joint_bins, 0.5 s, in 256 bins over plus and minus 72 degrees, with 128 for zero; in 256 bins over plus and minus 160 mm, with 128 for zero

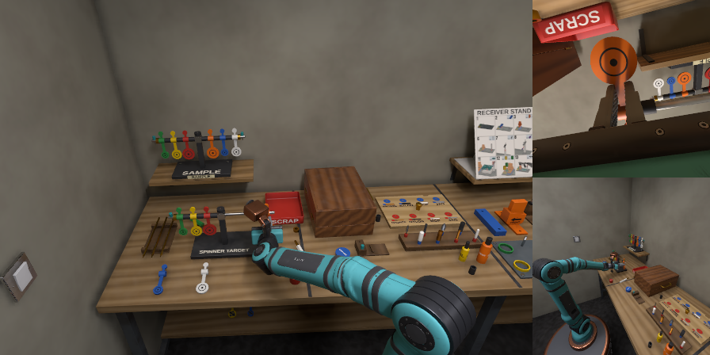R joints -9 -12 130 -116 44 127, 676 -46 130, 86 -50 -8, 50 87 -1, 12. Base. Camera -215 454 939, 74 -42 -52, -51 -86 -4

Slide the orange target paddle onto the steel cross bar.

117 136 121 136 137 124 0 128 128 128
